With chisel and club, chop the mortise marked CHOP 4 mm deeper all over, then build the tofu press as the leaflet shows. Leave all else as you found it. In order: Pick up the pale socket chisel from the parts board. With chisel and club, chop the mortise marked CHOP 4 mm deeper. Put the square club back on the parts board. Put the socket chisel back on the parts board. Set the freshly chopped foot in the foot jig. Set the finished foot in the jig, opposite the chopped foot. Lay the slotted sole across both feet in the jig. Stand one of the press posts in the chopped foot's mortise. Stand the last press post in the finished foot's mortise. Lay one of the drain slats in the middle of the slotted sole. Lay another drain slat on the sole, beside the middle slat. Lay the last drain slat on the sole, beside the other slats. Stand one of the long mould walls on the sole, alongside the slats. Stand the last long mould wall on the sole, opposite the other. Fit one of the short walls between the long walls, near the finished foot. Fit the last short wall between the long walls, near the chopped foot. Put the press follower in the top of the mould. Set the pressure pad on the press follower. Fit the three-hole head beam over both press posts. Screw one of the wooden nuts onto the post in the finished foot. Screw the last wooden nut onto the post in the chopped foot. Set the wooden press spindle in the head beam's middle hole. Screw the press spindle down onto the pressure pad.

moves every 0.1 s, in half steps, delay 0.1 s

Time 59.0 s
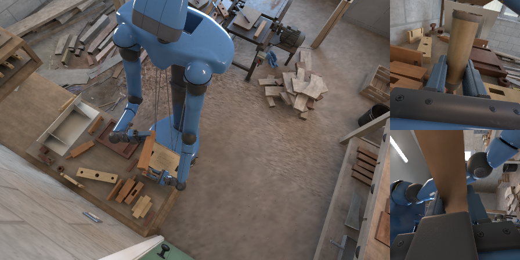C566 R453819373598483500517598489039e416841449 L442876333407501537537500593029e509834378

R492436446556492498500
R492440448556492498500
R490446448556490500500
R490452448556490500500
R492462448558492500500
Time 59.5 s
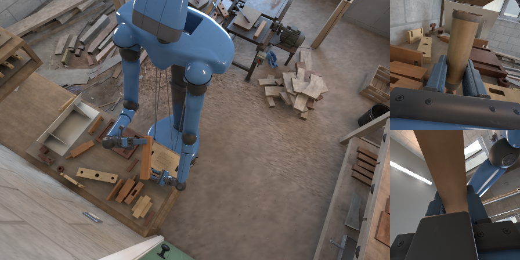C566 R450801357599484500514585551039e412832429 L442876332407500537537500593029e509834378

R492472448558492500500
R492480448556492500500
R492488448556492500500
R492494448558492500500
R492496448558492500500
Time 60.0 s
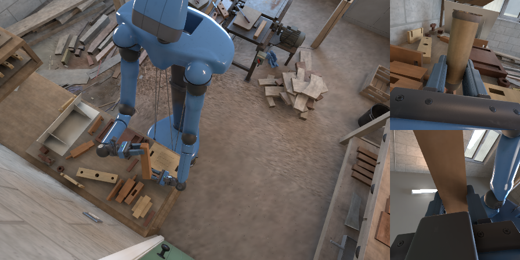C566 R448796344599485500507549587039e409825419 L442876332407500537537500593029e509834378

R492494448558492500500
R494498450554492500500
R496520468532496500500
R500538490
R500528500
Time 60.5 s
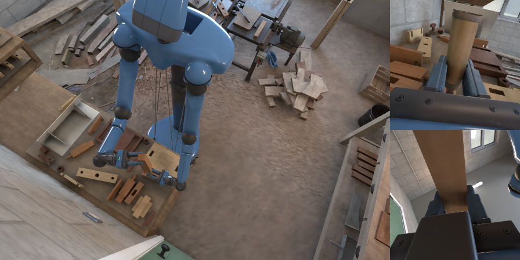C566 R446798331599486500500502600039e407815409 L442876332407500537537500593029e509834378

hold
hold
R500498500502500498500
hold
hold
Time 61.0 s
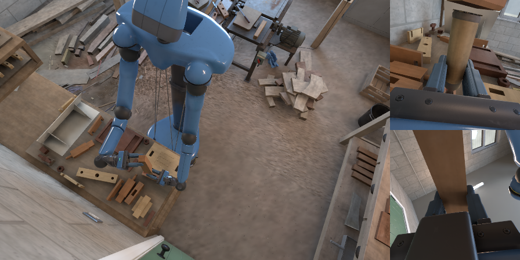C566 R446801332599485500500501600039e407815409 L442876332407500537537500593029e509834378

R500518500500500502507
R500538500
R500546500502500502500
R502564498502500508500
R500564496502500508507
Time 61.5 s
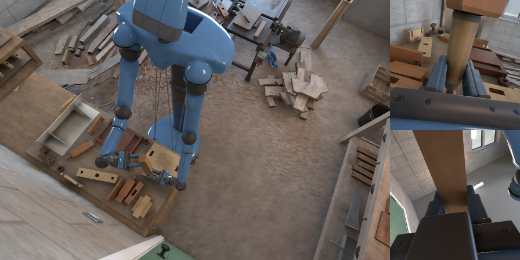C566 R446805332599486500500501600040e407815409 L442876333407501537537501593029e509834378

R500562496
R502562498502500506507
R502566500502500508500
R502564500502500508507
R502564498502502510500
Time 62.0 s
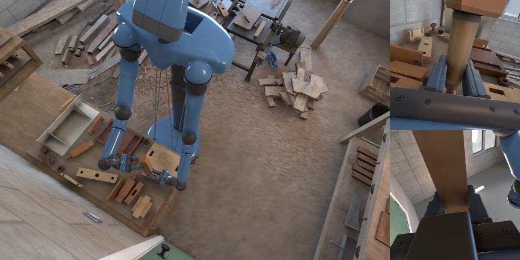C566 R447818332599488501500501600041e407814408 L443876332407501537537500593030e509834378

R500566496502502508507
R500560496500500508500
R502544496
R500526500502502502507
R500514500
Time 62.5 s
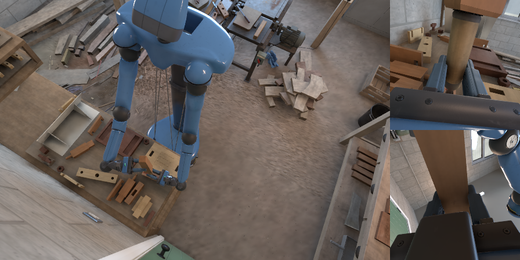C566 R447830332600493500500501600043e406811405 L443876332407501537537500593030e509834378

R500510500
R500508500502500502490
hold
R500502500
R500484500
R500462500496500500500
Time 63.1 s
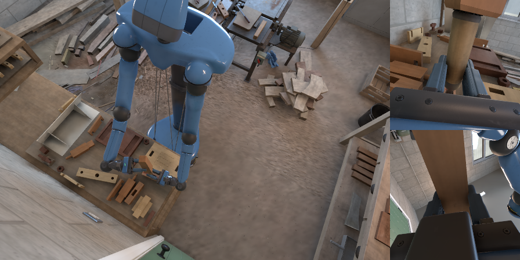C566 R447830332600494500500500600043e407813407 L442876332407501537537500593029e509835378

R500450508476502498500
R502454518458506498500
R502462524446508496500
R500466524440510496500
R500470522440510496500
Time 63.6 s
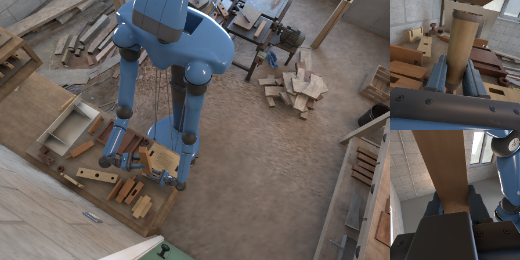C566 R447820335600493498504528596042e408820413 L442876332407501537537500593029e509834378

R502472522440508496500
R502478522440508496500
R502486524440510496500
R502496524440510496500
R500504524440508498500
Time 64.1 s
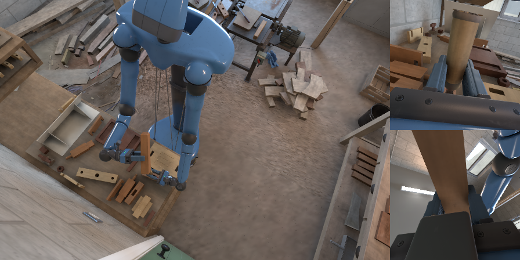C566 R448813342599487494514580559042e410828423 L442876332407501537537500593029e509834378

R500514524440508498500
R502522524440510496500
R502528524440510496500
R502530524440510498500
R502530526440508498500
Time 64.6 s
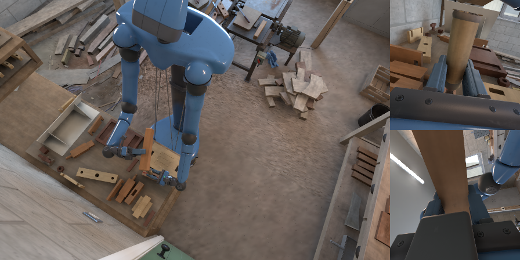C566 R448819349598481494519598503042e411833430 L442876332407501537537500593029e509834378

R502528524444508496500
R500516514466506498500
hold
hold
hold
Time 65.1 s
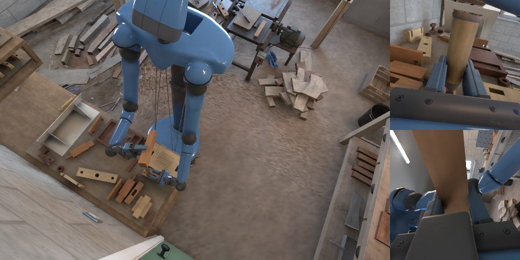C566 R448824353598478496519594471042e412834432 L442876332407501537537500593029e509834378

R508500498500498498500 L500494500
R514500498 L500486500
R512498498 L510486496500500502500
R506514500504500502500 L518494496500500504500
R510600496532508510500 L512502498
